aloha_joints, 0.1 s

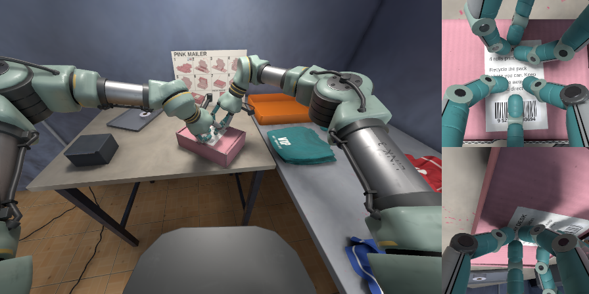R joints 105 10 -107 51 -75 87 50, 634 -3 942, -1 42 -91, -75 59 28, 7, tips 0 -10 145, 10 7 147, -10 6 147. L joints 113 27 -111 105 -117 59 -23, 583 29 941, 48 -32 -82, -14 -95 29, 16, tips 0 18 147, 15 -9 147, -11 -6 144. Torso joints 250. Base. Camera 110 -1 1293, 74 -2 -67, -2 -100 0
[1.967, 0.464, -1.931, 1.841, -2.044, 1.028, -0.396, 0.11, 0.000, 0.018, 0.147, 0.015, -0.009, 0.147, -0.011, -0.006, 0.144, 1.827, 0.175, -1.876, 0.885, -1.302, 1.526, 0.872, 0.05, 0.000, -0.010, 0.145, 0.010, 0.007, 0.147, -0.010, 0.006, 0.147, 0.250, 0.000, 0.000, 0.000]

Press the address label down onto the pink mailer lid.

[1.985, 0.482, -1.939, 1.875, -2.012, 1.058, -0.415, 0.15, 0.000, 0.018, 0.147, 0.016, -0.009, 0.147, -0.018, -0.010, 0.148, 1.823, 0.174, -1.878, 0.886, -1.302, 1.526, 0.874, 0.07, 0.000, -0.014, 0.147, 0.010, 0.007, 0.147, -0.011, 0.007, 0.147, 0.250, 0.000, 0.000, 0.000]
